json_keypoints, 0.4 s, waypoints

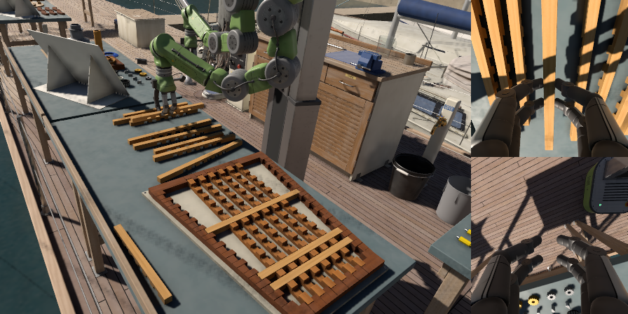R 215 -608 85, 0 0 -100, 0 100 0, 23, tips 18 -19 146, 18 19 146, -18 19 146, -18 -19 146. L 409 -46 64, 0 0 -100, -34 94 0, 11, tips 19 13 146, 18 -14 145, -18 -14 145, -18 14 146. Base. Camera 523 1213 633, -27 -81 -52, -96 28 7
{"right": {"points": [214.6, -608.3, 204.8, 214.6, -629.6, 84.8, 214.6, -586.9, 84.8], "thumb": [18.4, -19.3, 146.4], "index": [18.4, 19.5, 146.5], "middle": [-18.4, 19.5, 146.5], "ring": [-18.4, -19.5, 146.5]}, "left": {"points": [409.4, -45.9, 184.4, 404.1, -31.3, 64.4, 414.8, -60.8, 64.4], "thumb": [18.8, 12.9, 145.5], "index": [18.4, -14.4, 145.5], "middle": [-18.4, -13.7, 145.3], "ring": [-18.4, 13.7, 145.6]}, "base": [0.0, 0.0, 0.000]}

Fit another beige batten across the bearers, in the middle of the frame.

{"right": {"points": [214.6, -607.7, 205.1, 214.6, -629.0, 85.1, 214.6, -586.4, 85.1], "thumb": [18.4, -19.5, 147.2], "index": [18.4, 19.0, 146.9], "middle": [-18.4, 19.0, 146.9], "ring": [-18.4, -19.0, 146.9]}, "left": {"points": [450.6, 87.8, 193.3, 446.0, 100.5, 73.7, 452.8, 81.7, 73.1], "thumb": [18.8, -11.4, 132.1], "index": [18.4, 22.4, 123.3], "middle": [-18.4, 22.2, 123.6], "ring": [-18.4, -22.5, 123.1]}, "base": [0.1, 0.1, 0.000]}
